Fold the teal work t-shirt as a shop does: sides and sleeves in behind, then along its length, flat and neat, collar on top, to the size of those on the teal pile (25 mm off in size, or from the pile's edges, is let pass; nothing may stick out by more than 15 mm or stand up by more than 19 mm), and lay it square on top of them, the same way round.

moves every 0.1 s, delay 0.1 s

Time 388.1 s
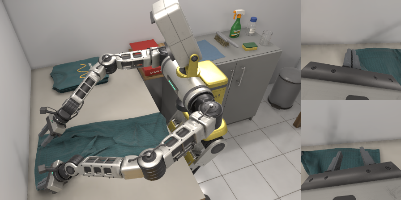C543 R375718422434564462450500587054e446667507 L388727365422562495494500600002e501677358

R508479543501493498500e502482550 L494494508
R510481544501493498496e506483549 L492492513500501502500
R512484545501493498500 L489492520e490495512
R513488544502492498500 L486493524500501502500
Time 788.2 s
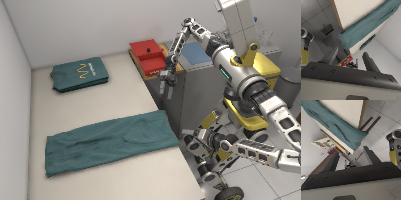C543 R521722493482552416555576535075e562669599 L544722424438552559435424498076e627663348

R501507502496501503500e531555503 L501507499501499505500
R501505505494503505500 L502509501502498506500
R499511509491506507500 L505511499502498507500
R496525517489509508497 L504513498502498507500
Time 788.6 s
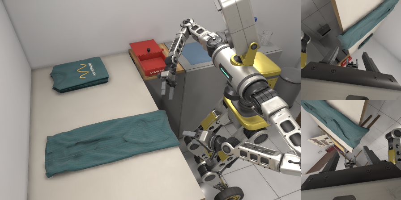C543 R524721489488551415551577539075e559672598 L545726424432544559442419494073e633672350

R494533526486514512500 L505516498501497510500
R494540535483518517500 L506519500500497515497
R493548546482523522500 L508521501498496517500
R491555558482528526500 L508520502497495517500
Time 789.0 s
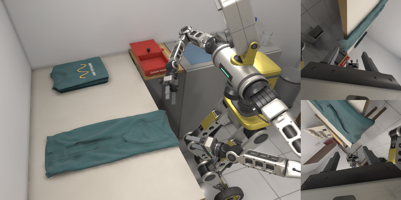C543 R529723480494539408543584533072e561688595 L547734423422529555460409492070e647689358

R490562571484534529500 L509519503496495516500
R492569581487538530497 L508517503495495516500e523529530
R496572585492539530500 L508515503496494515500e518525528
R505568580497537527500 L507514503496493513500e514521526
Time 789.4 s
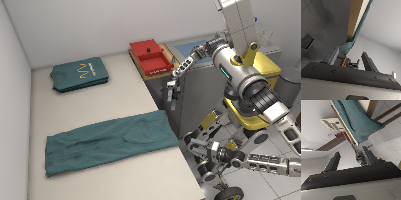C543 R527731484473512404524597506069e596718584 L551742425412512547484401495070e658703372

R514553560500529522500 L506511503496494511500e509516521
R516532531500518516500 L505508503497496509497e505511514
R507510505499506508500 L503506502498497506497e501507508
R501502498499502504500 L502504501499498504500e500504504
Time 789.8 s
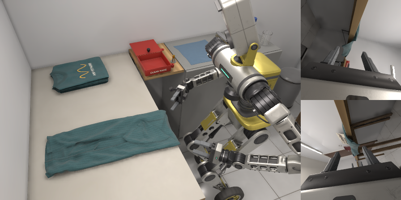C543 R531746499446502416502600501069e627722561 L553746426408501540498400499067e661708379

R501501498499501502500 Le500502502
R501500499
hold
hold
hold
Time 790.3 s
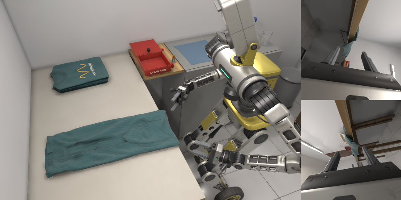C543 R532746499446500416500600500069e628722560 L554746426408500539500400500067e661709379

hold
hold
hold
R499500499
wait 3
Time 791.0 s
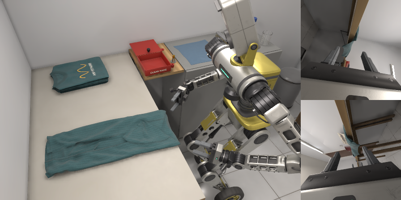C543 R532746499446500416500600500069e628722560 L554746426408500539500400500067e661709379

R499500498500500500511 L497500501500500500513e497502499
R497500495500500500528 L494500503500500500530e495503498
R494499490 L490499505e492506498
R492498486500500500508 L486499507500500500508e489510499
R491498482 L482498509e487513501
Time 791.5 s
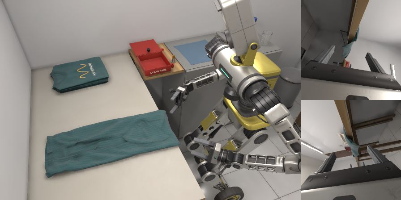C543 R530746496446500416500600500105e626724559 L550746428408500539500400500105e657711379

R489498479 L479498510e485515503
R488498478 L478498511e484516504
R489499479 L478498511e484516505
R489499479 L478498511e484516506
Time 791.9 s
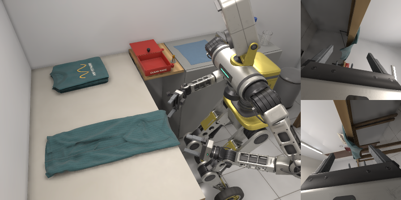C543 R525745486446500416500600500105e620729557 L541745432408500539500400500105e650719381

R489498479 L479498510e484515507
R490498481 L481499509e486513508
R492499485 L484499508e489512509
R494499489 L489499506e493509507
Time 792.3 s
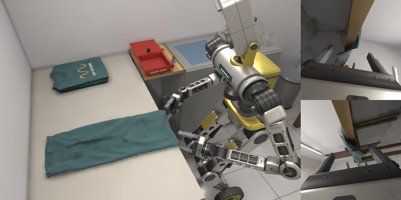C543 R520744478446500416500600500105e613732555 L532744437408500539500400499105e644725384

R496499494500500500487 L494499503499500500487e496505504
R499500497 L498500501e499501502
R501500500500500500484 L500500500500500500486e500500501
R503500501 L502500500e502500500
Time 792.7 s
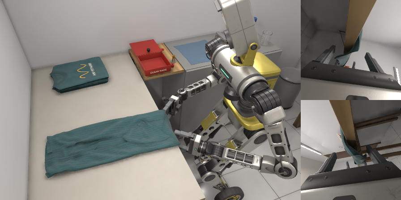C543 R519744475446500416500600500079e612733554 L530744438408500539500400500079e643726385

R504500502500500500486 L503500501500500500486e503499501
R504500502 L505500502e504498501
R505500502 L507500502e505498501
R504500501 L506500502e504499500
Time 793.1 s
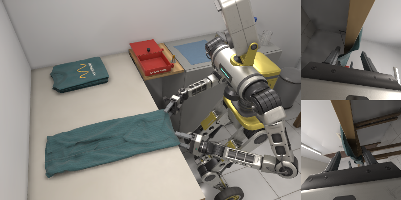C543 R520744476446500416500600500063e614732555 L532744439408500539500400500064e645725386

R503500501 Le502499500
L501500501
hold
hold
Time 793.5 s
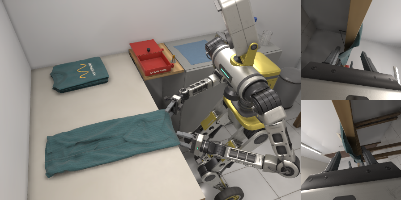C543 R521744476446500416500600500063e615732555 L533744439408500539500400500064e646725386

hold
hold
hold
L499500500
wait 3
R502499500500500500490 L499499502500499500490
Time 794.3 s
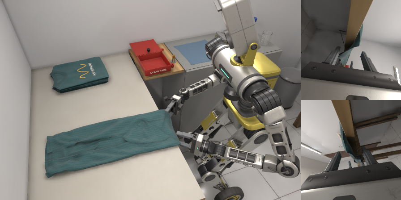C543 R521744476446500416500600500063e615732555 L533744439408500539500400500064e645725386

R505499501500500500480 L499498503500499500480
R506499502 L500498504500500500500
R505497502500500500492 L501498504500501500492
R504496501 L501497504
